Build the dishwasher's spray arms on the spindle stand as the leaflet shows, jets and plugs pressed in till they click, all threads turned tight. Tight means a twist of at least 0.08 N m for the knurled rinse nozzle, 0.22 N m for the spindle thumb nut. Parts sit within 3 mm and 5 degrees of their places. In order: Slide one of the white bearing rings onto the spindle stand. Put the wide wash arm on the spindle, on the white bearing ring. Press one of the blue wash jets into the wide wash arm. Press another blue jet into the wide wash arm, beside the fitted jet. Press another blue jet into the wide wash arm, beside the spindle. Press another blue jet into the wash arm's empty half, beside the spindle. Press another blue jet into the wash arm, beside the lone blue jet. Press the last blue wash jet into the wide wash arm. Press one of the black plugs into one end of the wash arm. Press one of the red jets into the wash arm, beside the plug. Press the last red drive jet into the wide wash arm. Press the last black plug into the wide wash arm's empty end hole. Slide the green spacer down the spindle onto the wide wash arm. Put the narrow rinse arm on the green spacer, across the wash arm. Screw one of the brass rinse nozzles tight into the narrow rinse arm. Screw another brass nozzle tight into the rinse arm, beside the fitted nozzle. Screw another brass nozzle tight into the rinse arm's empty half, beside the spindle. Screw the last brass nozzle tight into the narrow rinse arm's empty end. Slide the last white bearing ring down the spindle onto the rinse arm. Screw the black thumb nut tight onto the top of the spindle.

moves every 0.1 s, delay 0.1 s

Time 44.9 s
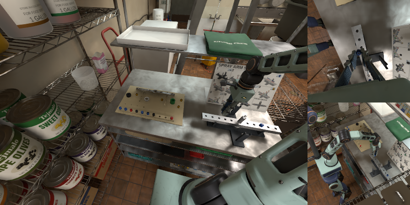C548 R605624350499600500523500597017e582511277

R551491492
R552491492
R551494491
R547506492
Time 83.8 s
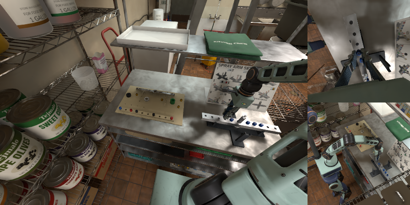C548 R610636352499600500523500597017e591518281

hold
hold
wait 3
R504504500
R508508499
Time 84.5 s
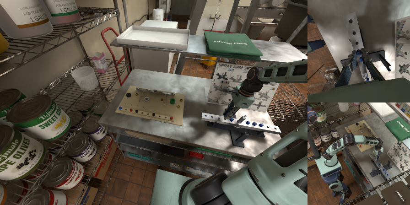C548 R611636352500600500523500597017e591518281

R506509499
R502508500
R500507500
R500506500
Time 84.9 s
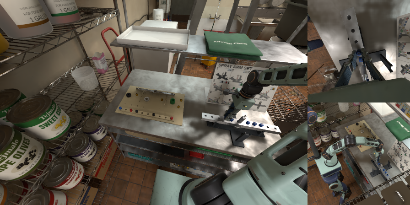C548 R613640351500600500523500597017e593520281

R500503500
hold
R500500500
hold
R500501500
R500503500
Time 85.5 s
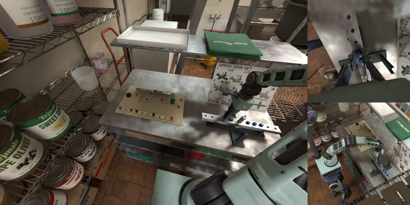C548 R613642351500600500523500597017e594521282

R500506500
R500507500
R500510500
hold
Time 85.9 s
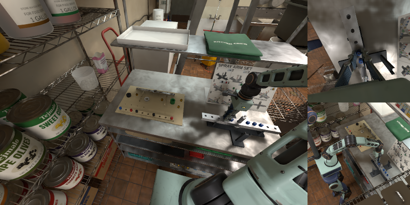C548 R613642352500600500523500597017e594521283

hold
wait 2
R500506500
R500502500
R500498500
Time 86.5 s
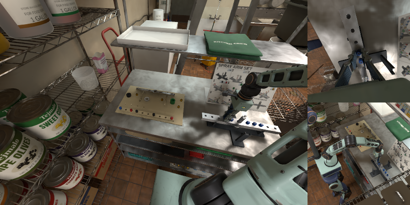C548 R613642352500600500523500597017e594521283

R500495500
R500495500
hold
hold
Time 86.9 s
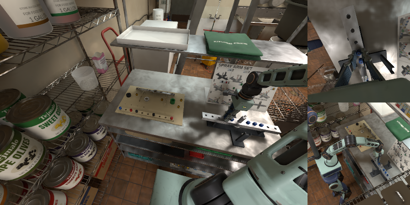C548 R613641351500600500523500597017e593521282

hold
hold
R499499500500500500510
hold
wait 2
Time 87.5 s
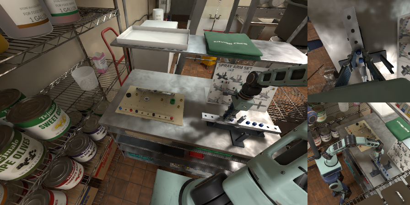C548 R613641351500600500523500597026e593521282

hold
R500500500
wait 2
R492490502500500500506
R480482504
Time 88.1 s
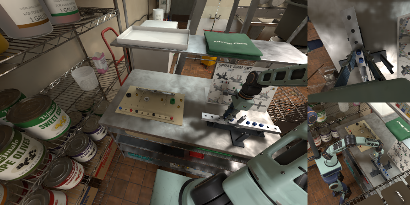C548 R612641351500600500523500597028e593521282

R464485506
R453495508
R448501510
R446503510
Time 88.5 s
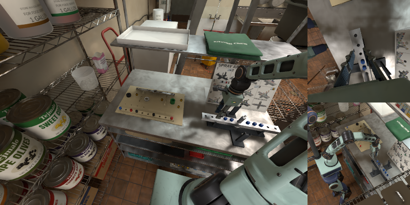C548 R595636355500600500523500597034e586515283

R446503510e485497513
R447503510
R447503509
R447503510
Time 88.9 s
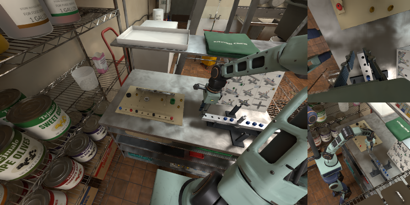C548 R572637359500600500523500597034e578514289

R447503510
R447503510
R447503510
R446503510
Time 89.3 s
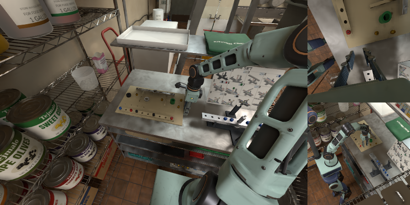C548 R548638364500600500523500597034e569514296

R447503510
R447502510
R446502509e480510520
R447503509
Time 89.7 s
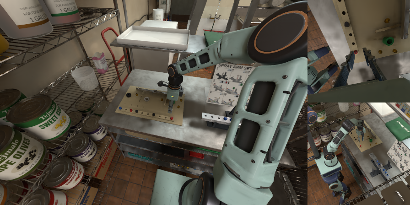C548 R525640368500600500523500597034e559516305

R447503510
R446503510
R447503510
R447503510
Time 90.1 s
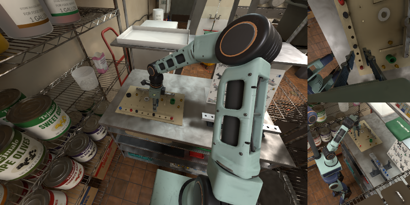C548 R501641372500600500523500597034e549522314

R447503510
R447503510
R447502510
R446503510
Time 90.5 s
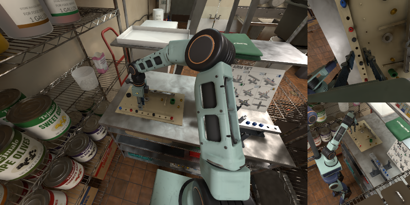C548 R477642377500600499523500597034e534530322

R447503510
R447503510e465528510
R447503510
R451503509
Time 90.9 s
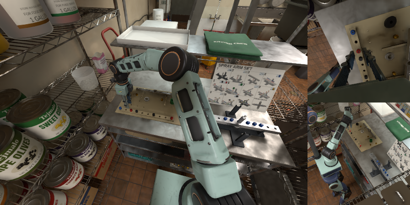C548 R454644381501600499523501597034e518541327

R463502507
R476501505
R490500503
R497500501
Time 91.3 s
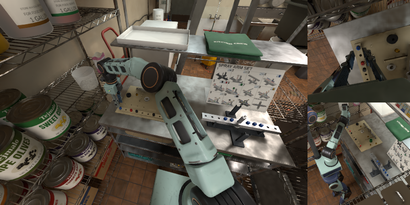C548 R440644384501600500523500597034e504553328

hold
R500500500
hold
hold
R500508500
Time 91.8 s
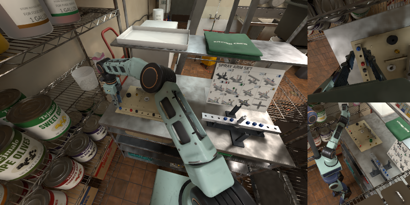C548 R440644384500600500523500597034e504553328

R500516500
R500521500
R500521500
R500517499
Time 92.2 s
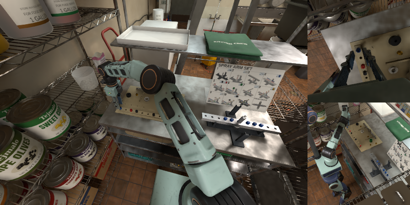C548 R440650384500600500523500597034e503555328

R499511499
R500505500
R500502500
hold
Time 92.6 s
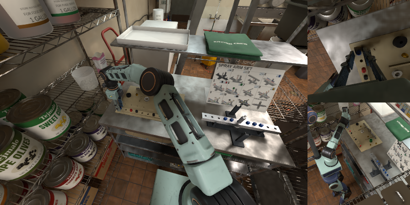C548 R440655384500600500523500597034e503558329

hold
R500500500500500500466
hold
hold
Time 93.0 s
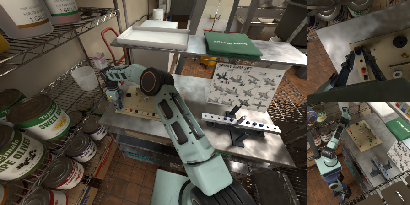C548 R440656384500600500523500597029e503558329

hold
hold
hold
hold
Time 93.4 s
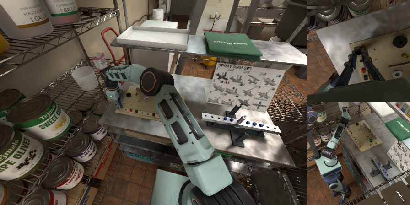C548 R440656384500600500523500597017e503558329

hold
R500485500
R503472499
R517471497
R533479494
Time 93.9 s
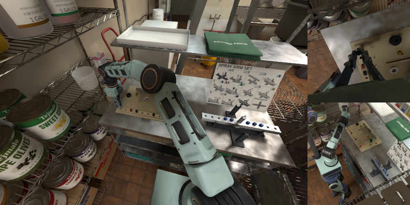C548 R441648383500600501523499597017e504554328

R544491492e539471499
R550501491
R552503491
R553499491
